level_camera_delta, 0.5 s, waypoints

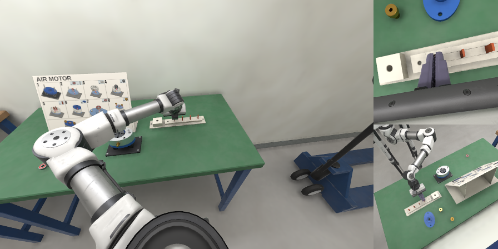R -71 484 588, -9 82 56, 99 1 14, 2. Camera 547, 0 69 73, 100 0 0

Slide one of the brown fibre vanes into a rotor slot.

R367403394500500500498
